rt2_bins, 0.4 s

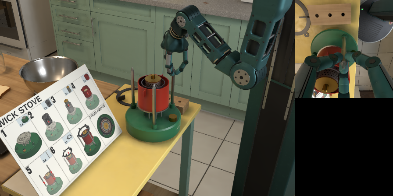R 124 -331 225, 0 0 -100, 15 99 0, 5, tips 0 -11 152, 9 5 152, -9 5 152. Base. Camera 903 501 817, -52 -67 -53, -78 62 -1

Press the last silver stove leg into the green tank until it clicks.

0 128 128 125 128 128 128 255 128 116 135 143 136 140 114 137 140 128 128 128
